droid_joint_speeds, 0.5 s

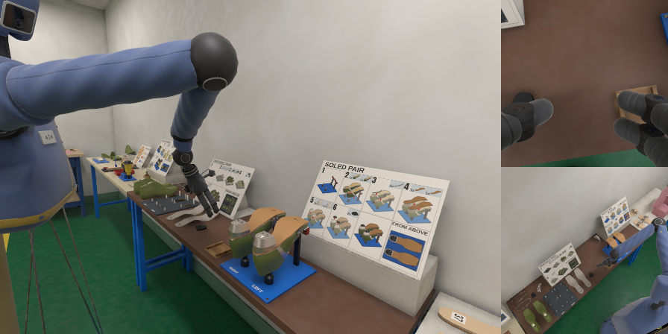R joints 105 23 -117 125 -62 -26 -89, 677 0 150, 41 13 -90, 13 -99 -8, 62, tips 0 -43 170, 15 42 171, -15 42 172. Torso joints 738. Base. Camera 464 -1004 537, 36 91 -19, 93 -36 3

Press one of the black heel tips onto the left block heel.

[-0.16, -0.40, 0.11, -0.56, -0.15, 0.77, 0.08, 0.59, 0.000, 0.000, 0.000, 0.000, 0.000, 0.000, 0.000, 0.000, 0.000, 0.000, 0.000, 0.000, 0.000]
